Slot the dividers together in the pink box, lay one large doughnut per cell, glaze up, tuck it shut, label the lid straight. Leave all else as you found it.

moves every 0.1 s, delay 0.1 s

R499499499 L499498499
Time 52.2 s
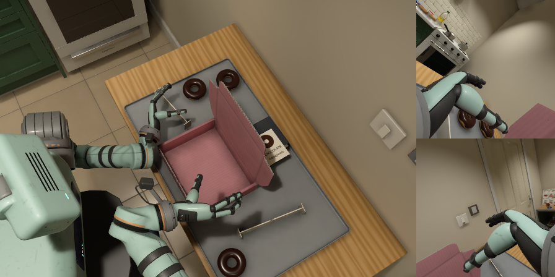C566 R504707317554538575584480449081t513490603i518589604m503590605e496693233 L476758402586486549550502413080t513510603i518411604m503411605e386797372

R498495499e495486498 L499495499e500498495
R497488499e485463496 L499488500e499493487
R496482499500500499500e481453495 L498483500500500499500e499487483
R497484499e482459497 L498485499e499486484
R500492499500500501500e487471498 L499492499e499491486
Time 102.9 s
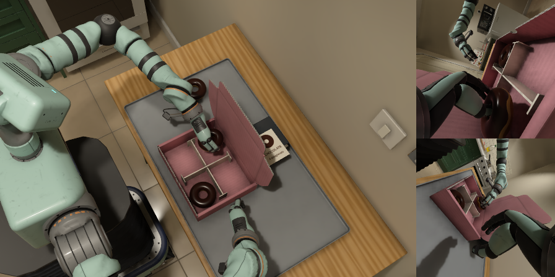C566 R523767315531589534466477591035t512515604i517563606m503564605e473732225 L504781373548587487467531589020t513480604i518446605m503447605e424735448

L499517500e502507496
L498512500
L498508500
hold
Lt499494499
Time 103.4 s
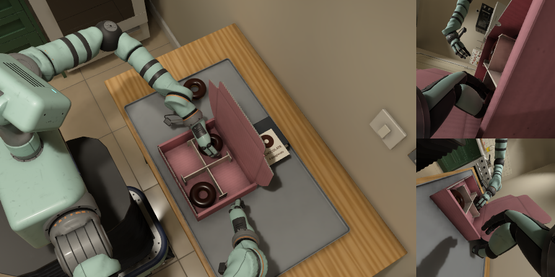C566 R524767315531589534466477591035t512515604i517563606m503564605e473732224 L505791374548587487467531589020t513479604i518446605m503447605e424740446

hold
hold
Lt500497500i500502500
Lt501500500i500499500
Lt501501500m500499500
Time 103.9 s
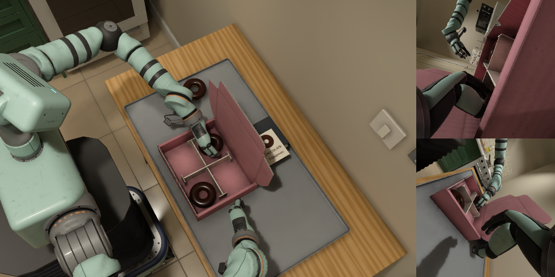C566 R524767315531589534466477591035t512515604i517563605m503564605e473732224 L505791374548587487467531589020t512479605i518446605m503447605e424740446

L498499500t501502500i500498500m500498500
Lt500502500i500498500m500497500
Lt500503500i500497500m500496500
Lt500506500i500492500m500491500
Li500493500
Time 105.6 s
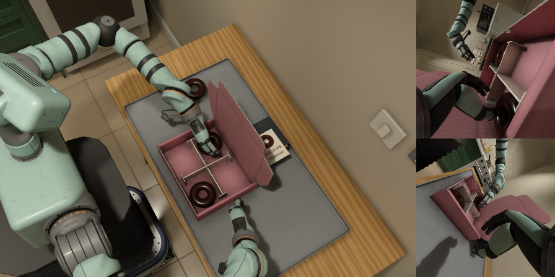C566 R523767315531589534466477591035t512515604i517563605m503564605e473732224 L503782374548587488467531589037t513486604i518436606m503437605e423737448

L486474526500495500500t500499500e481482518
L484482536500494499500e473486521
L483492542500493499500e468491520
L483501544500493500500e467494517
L484508545501493500500e468495514
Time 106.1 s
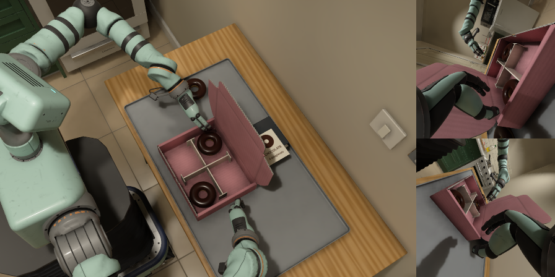C566 R523767315531589534466477591035t512515604i517563606m503564605e473732225 L495773393550586493458531585036t513485605i518436606m503437605e410729459

L486512544500492500500e471497511
L489512544500492500500
L493511545500492501500
L496506542500493501500
L498500535500494500500
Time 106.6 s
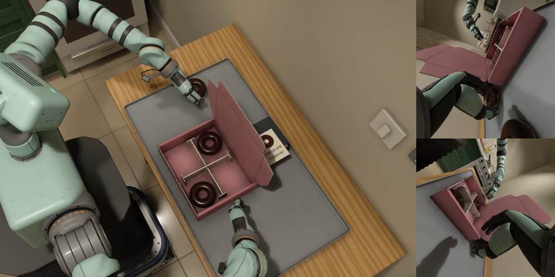C566 R523767315531589534466477591035t512515604i517563605m503564605e473732225 L490780418549587500446531578036t513485605i518436606m503437605e394727465

L500500523500495500500
L501505511
L501507502
hold
hold
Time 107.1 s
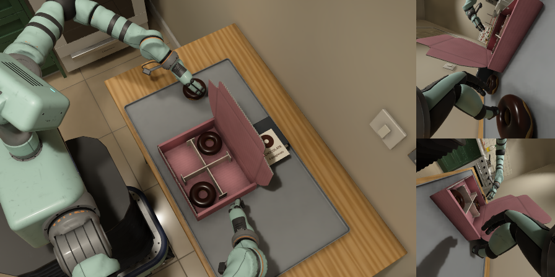C566 R523767315531589534466477591035t512515604i517563606m503564605e473732225 L491782426549587503442531575036t513485605i518436606m503437605e390729465

hold
L501504500
L503511500
L504514499
L504514500499499499500
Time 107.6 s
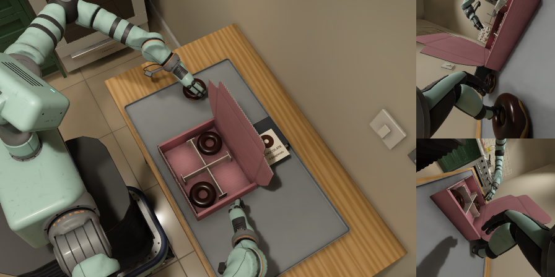C566 R523767315531589534466477591035t512515604i517563606m503564605e473732225 L492786426549587503442531575036t513485605i518436606m503437605e391731465

L502513500
L501510500500500500500
L500506499
L500501500
hold
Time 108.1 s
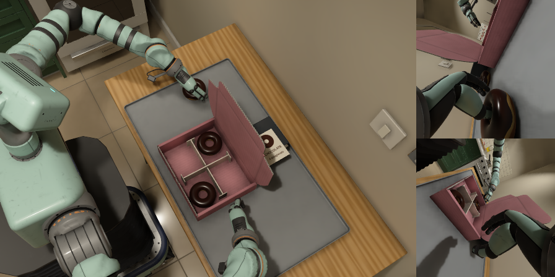C566 R523767315531589534466477591035t512515604i517563606m503564605e473732225 L493792426549587502441531575036t512485605i518436606m503437605e393737463

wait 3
Li500506500m500504500
hold
Li500506500m500504500
Li500506500m500504500
Li500506500m500504500
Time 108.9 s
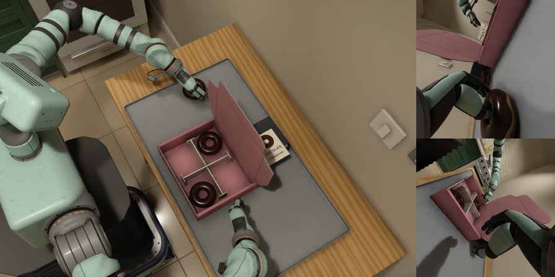C566 R523767315531589534466477591035t512515604i517563606m503564605e473732225 L493792427549587503441531575031t512485605i518442606m503440605e393737463

Li500506500m500504500
Li500501499m500504500
Lm500504500
Lm500504500
Lm500504500
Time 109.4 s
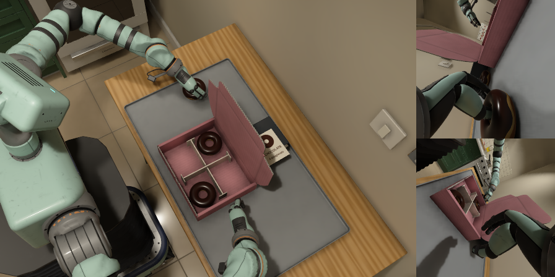C566 R523767315531589534466477591035t512515604i517563606m503564605e473732225 L493792427549587502441531575027t512486605i518445605m503446605e393737463

Li499500500m500504500
Lt501497500m500499500
Lt501492499i500502499m500500499
Li500503499m500501499
Li500504499m500503499
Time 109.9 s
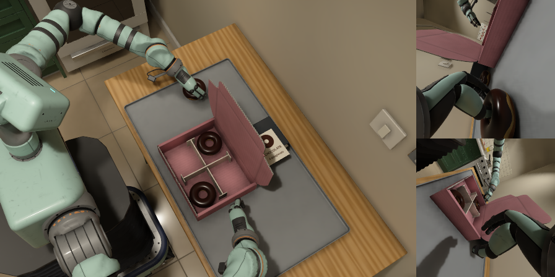C566 R523767315531589534466477591035t512515604i517563606m503564605e473732225 L493792427549587502441531575024t513483604i518445605m503448605e393737463

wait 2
L499491500t500496500i500503500
L499483499
L497476494
L495472487501501500500t500495499
L492475473501502500500
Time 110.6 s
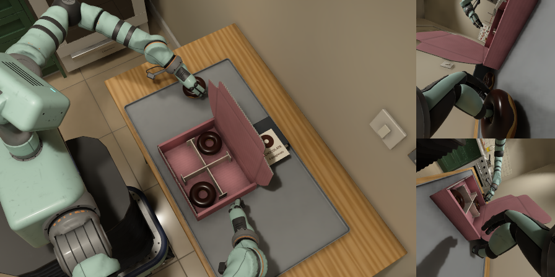C566 R523767315531589534466477591035t512515604i517563605m503564605e473732225 L493786426550587502441531575023t513484605i518446605m503449605e393732464

L490480460500503500500t500493499i500504499m500503500
L489483454500504500500t500492499e504515497
L490484453500503500500m500503499e504532493
L491485454500503500500e508537488
L492487454500504500500e512538484
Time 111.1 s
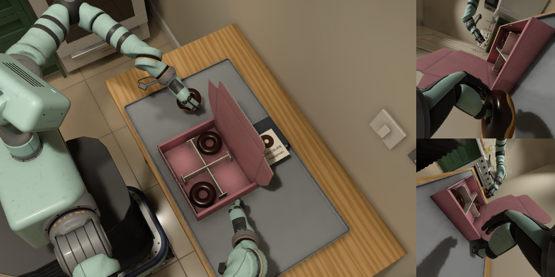C566 R523767315531589534466477591035t512515604i517563606m503564605e473732225 L488775405549587501445530578022t513483605i518447605m503450606e395733463

L493491453500504499500e516539479
L494494453500503499500e519540474
L494496453500503500500e519541469
L494499453499503500500e519539465
L494501456499503500500e517531466
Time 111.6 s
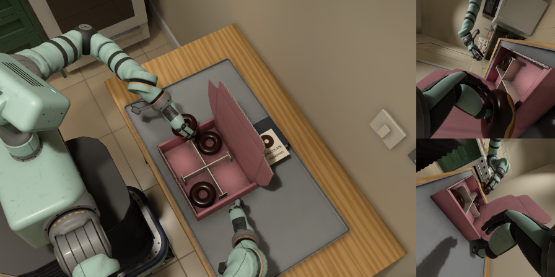C566 R523767315531589534466477591035t512515604i517563606m503564605e473732225 L485771381549587498450530581021t513482605i518447605m503450605e404755451

L494503462e513526469
L496505476499502499500t499495499i499503499e505518478
L497507489
L498504496
Li500502500
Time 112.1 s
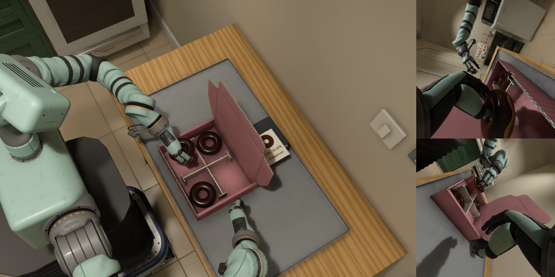C566 R524767315531589534466477591035t512515604i517563606m503564605e473732225 L483774361549587495454532583021t512483605i518447605m503450605e409767437

hold
hold
L498506501501500501500
L497514502
L497521501
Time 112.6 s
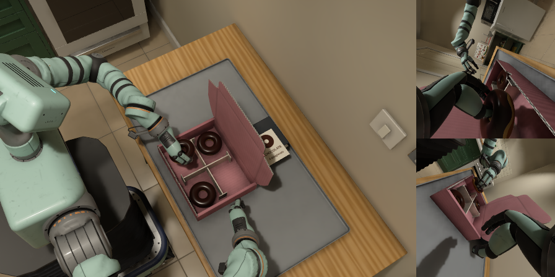C566 R524767315531589534466477591035t512515604i517563606m503564605e473732225 L483776361549587495454531583021t512483605i517447605m503450605e408768436

L498524501
L499521500
L499517500e489513490
L499513500e491511491
L499508501e495505495
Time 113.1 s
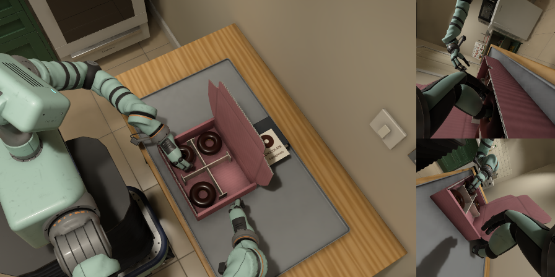C566 R523767315531589534466477591035t512515604i517563605m503564605e473732225 L483788361549587495453531583021t512483605i517447605m503450605e402775433

L498503501
L498500500
hold
hold
Lt500496499m500501499
Lt500499500i500501500m500501500
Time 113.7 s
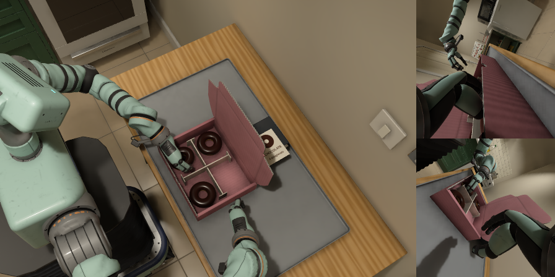C566 R523767315531589534466477591035t512515604i517563606m503564605e473732225 L483791361549587495453531583021t512482605i517447605m503450605e400776431

Lt500501500i500499500m500499500
Lt500501500i500498500
Lt500502500i500497500m500498500
Lt500503500i500497500m500497500
Lt500506500i500493500m500492500
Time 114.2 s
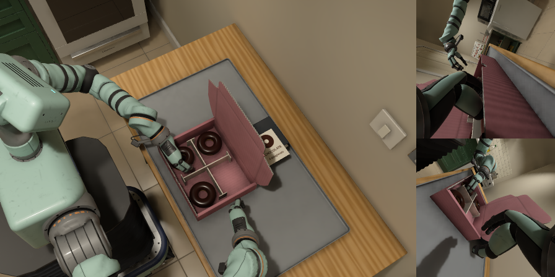C566 R523767315531589534466477591035t512515604i517563605m503564605e473732225 L483791361549587495453531583025t512484605i517445606m503448605e400776431

Li500492500m500489500
Lt501504500
hold
Lm500498500
hold
L499498501t501500500
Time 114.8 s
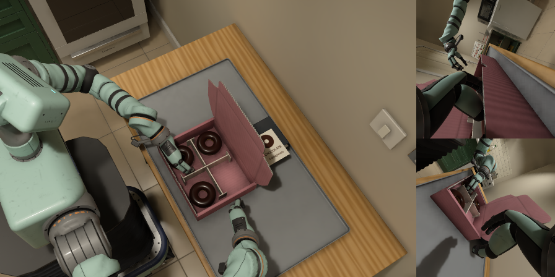C566 R523767315531589534466477591035t512515604i517563606m503564605e473732225 L483791361549587495453531583040t512490605i518436606m503437605e400776431

L497491501
L495483501t500499500
L494477501t500498500
L494473503t500496500
L492471516498501500500t500496500e501485519
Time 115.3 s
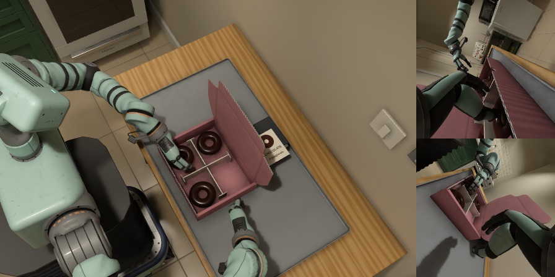C566 R523767315531589534466477591035t512515604i517563606m503564605e473732225 L481783362549587495453531583039t513489605i518436606m503437605e401775433

L492472530495502501500e490481528
L495478542494502501500e481482529
L498486550494502501500e476482528
L502492552494502501500e476483525
L507495552495502501500
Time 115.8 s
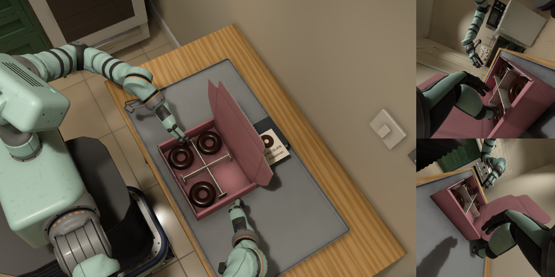C566 R523767315531589534466477591035t512515604i517563606m503564605e473732225 L479772382547587486456537582036t513485605i518436606m503437605e395765446

L510499551496501501500
L513501550496501501500
L517503548497501502500
L522505545498501503500
L529508538499501503500
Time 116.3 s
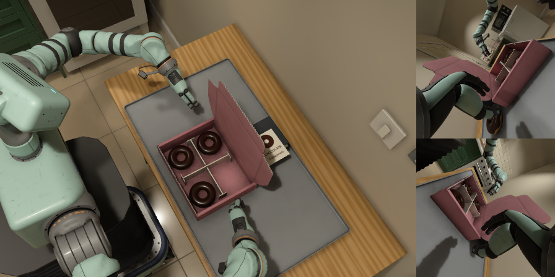C566 R523767315531589534466477591035t512515604i517563605m503564605e473732225 L487773410544587478457542580036t513485605i517436606m503437605e390758454

L537510530501501503500
L543510512503501504500
L545509493504500504500
L541507476505500504500
L535504465505500504500
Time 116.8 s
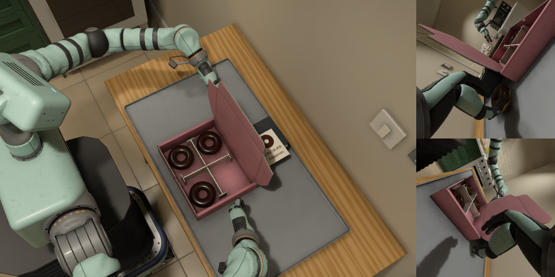C566 R524767315531589534466477591035t512515604i517563606m503564605e473732224 L510779417537591479455537581036t513485605i517436606m503437605e410752449

L526499463504499503500
L518497467503499502500
L510502479502500501500
L504507491
L500506497
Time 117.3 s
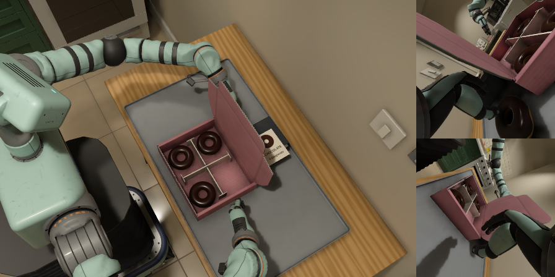C566 R523767315531589534466477591035t512515604i517563606m503564605e473732224 L521781402532593484453530583036t513485605i517436606m503437605e426748439

hold
hold
hold
L500504499
L501510499
L501513499
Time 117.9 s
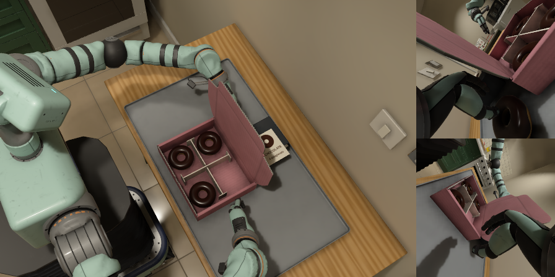C566 R523767315531589534466477591035t512515604i517563606m503564605e473732224 L522783402532593484453531583036t513485605i517436606m503437605e427750437

L501514499
L501513499
L501510499
L499505499
hold
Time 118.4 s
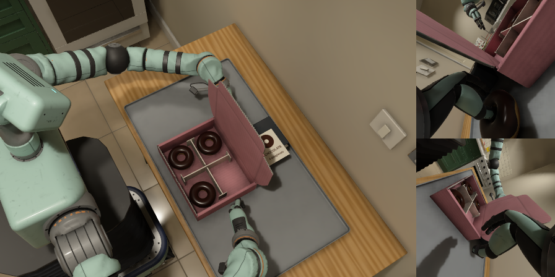C566 R524767315531589534466477591035t512515604i517563606m503564605e473732224 L523791401532593484454531583036t513485605i517436606m503437605e428752434

hold
L499499501
hold
hold
Lt500497500i500504500m500503500
Lt500495500i500506500m500505500
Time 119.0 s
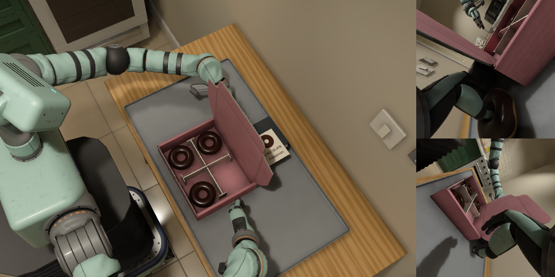C566 R524767315531589534466477591035t512515604i517563605m503564605e473732224 L523792401532593484453530583036t513485605i517436606m503437605e428752434

Lt500495500i500506500
Lt500495500i500506500m500505500
Lt500495500i500506500m500505500
Lt499500500i500501500m500505500
Lt500498499i500503499m501500500
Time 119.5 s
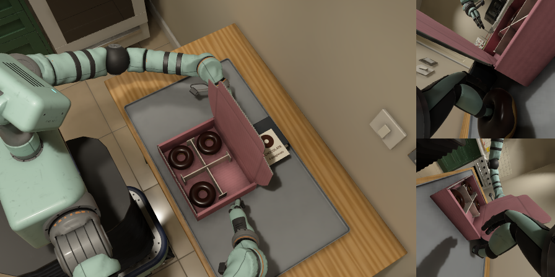C566 R523767315531589534466477591035t512515604i517563605m503564605e473732224 L523792401533593484453531583025t513481605i518443606m503443605e428752434

Lt500493498i500505498m500500499
Lt501491498
Li500505499m500501500
Lt501493499
Lm500502500
hold
L498496500
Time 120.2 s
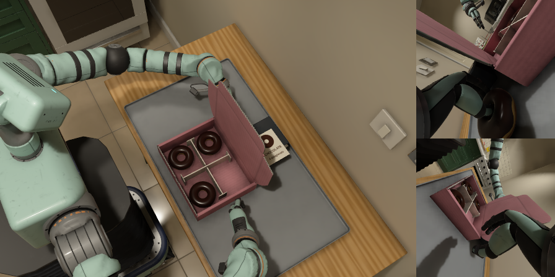C566 R523767315531589534466477591035t512515604i517563606m503564605e473732224 L523792401533593484453531583023t513480604i518444606m503444605e428752434

L498490500
L498482502
L494476509499499499500
L488474517498499499500
L478478527497499499500e478501520
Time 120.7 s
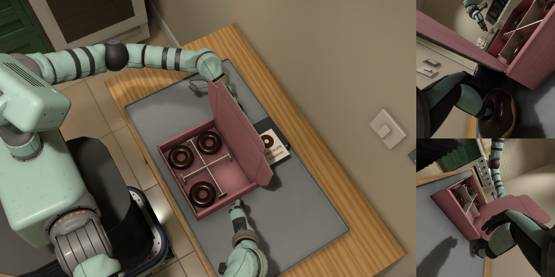C566 R524767315531589534466477591035t512515604i517563606m503564605e473732224 L522785403533593484453531583022t513479605i518444605m503444605e427750437

L468484534496498498500
L460487532495497498500
L455487525495497498500
L453487510495498498500
L454488493495498499500
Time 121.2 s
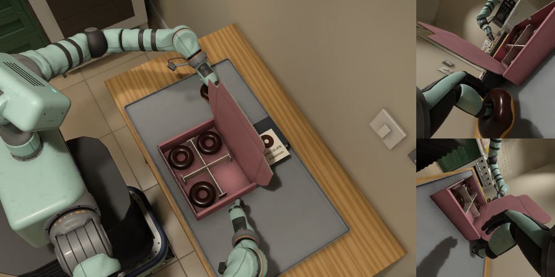C566 R523767315531589534466477591035t512515604i517563606m503564605e473732224 L505776418537590479450539578022t513479605i518445605m503445605e407753451

L463489474497497500500
L475490460498497500500
L487493452499498501500
L497495448500499501500
L506496448501499501500
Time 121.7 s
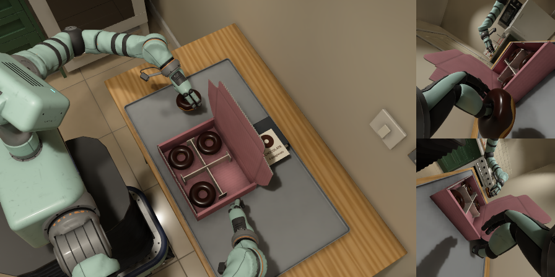C566 R523767315531589534466477591035t512515604i517563606m503564605e473732225 L488771403539589477447542573021t513479605i518445605m503445605e393757454

L513496450502499501500
L517497452502499501500
L521498453502499501500
L525499455503499501500
L527500457503499501500
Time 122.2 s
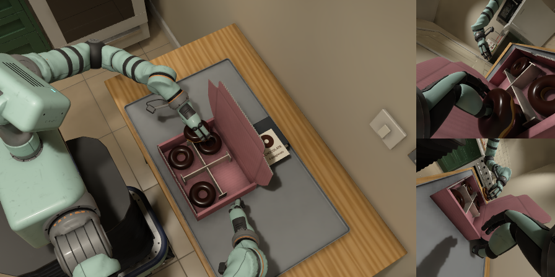C566 R524767315531589534466477591035t512515604i517563606m503564605e473732225 L496770375537591481444538574021t513479605i518445605m503445605e412760442

L530501459503499501500
L533501462503499501500
L533501467503499501500
L530501473503499500500
L520504482502499500500
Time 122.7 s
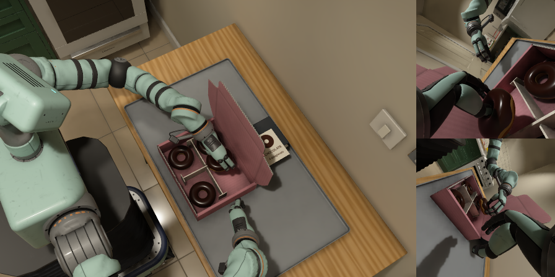C566 R524767315531589534466477591035t512515604i517563606m503564605e473732225 L514772353535593487442532575021t513479605i518445605m503445605e432756423

L510506492
L503504499
hold
hold
hold
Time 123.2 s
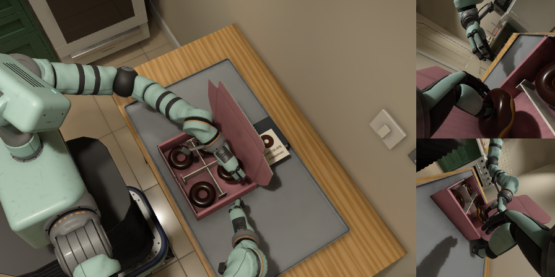C566 R523767315531589534466477591035t512515604i517563606m503564605e473732225 L520774348535593489441531575021t513479605i518445605m503445605e437755415

L498505501e499501501
L497513502e496505500
L497520502e494510497
L498524501e494511495
L498522500e495510494
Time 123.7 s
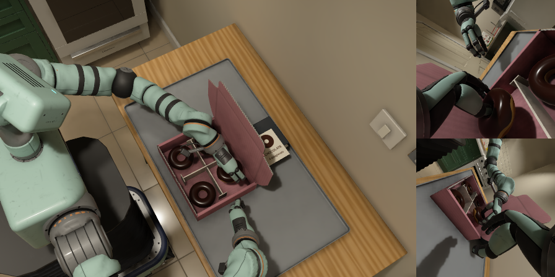C566 R524767315531589534466477591035t512515604i517563605m503564605e473732225 L520780348535593489441531575021t513479605i518445605m503445605e435758415

L498517500e496507495
L499512500
L499508501
L498503501
L498500500
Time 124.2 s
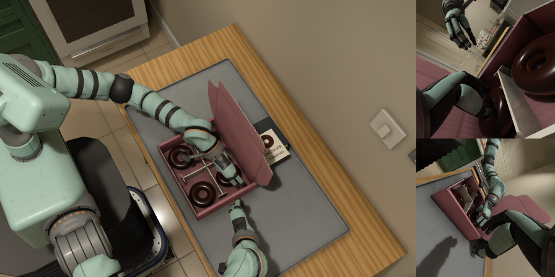C566 R524767315531589534466477591035t512515604i517563605m503564605e473732225 L520790348535593489441531575021t513479605i518445605m503445605e433762413

hold
hold
Lt500496499i500503499m500501499
Lt500499500i500501500
Lt500501500i500499500m500499500
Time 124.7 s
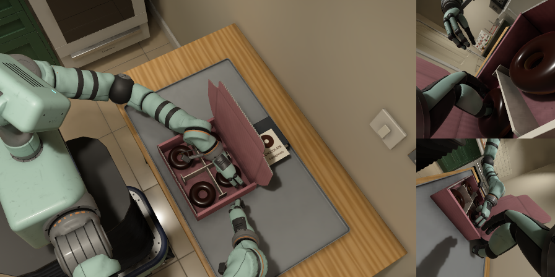C566 R524767315531589534466477591035t512515604i517563606m503564605e473732225 L520791348535593489441531575021t513479605i518445605m503445605e432762413

Lt500501500i500498500m500498501
Lt500502500i500498500m500497501
Lt500502500i500497500m500497500
Lt500505500i500493500m500494500
Lt500504500m500494500
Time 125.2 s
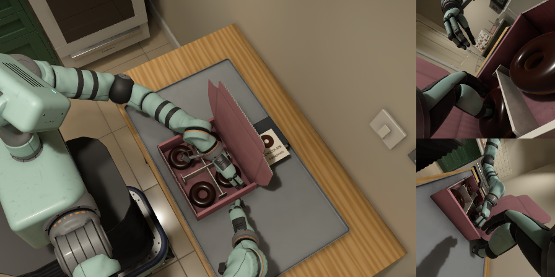C566 R523767315531589534466477591035t512515604i517563606m503564605e473732225 L520791348535593489441531575027t513481605i518442605m503442605e432762413

hold
hold
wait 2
L499497501
L498492501
L496486501
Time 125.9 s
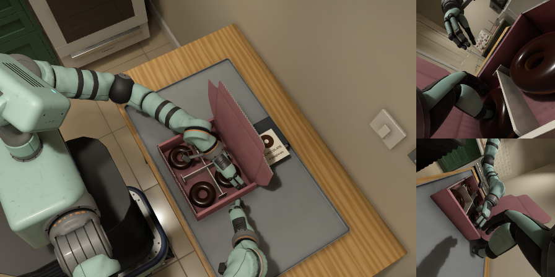C566 R523767315531589534466477591035t512515604i517563606m503564605e473732225 L520790348535593489441531575036t513485605i518436605m503436605e432762413

L495480501
L494476502499499499500
L487473506495500497500
L479472510491500496500
L474471512489500494500e477512521
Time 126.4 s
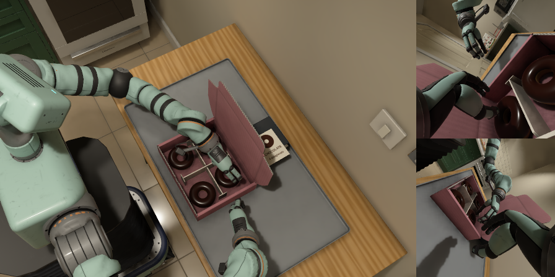C566 R524767315531589534466477591035t512515604i517563606m503564605e473732225 L515778350538591485442536573036t513485605i518436605m503436605e431761418

L471471513487500492500e473515521
L472473513487500493500e471519513
L475477511489501494500e473522502
L482482508492501495500
L488488505494500497500
